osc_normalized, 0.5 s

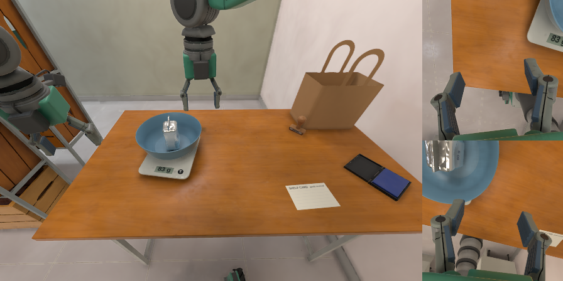R 517 -56 211, 0 0 -100, -3 -100 0, 73. L 440 252 180, 15 2 -99, 18 -98 1, 80. Base. Head -10 42. Camera 125 -13 434, 73 -13 -67, -17 -98 0

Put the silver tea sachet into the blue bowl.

done
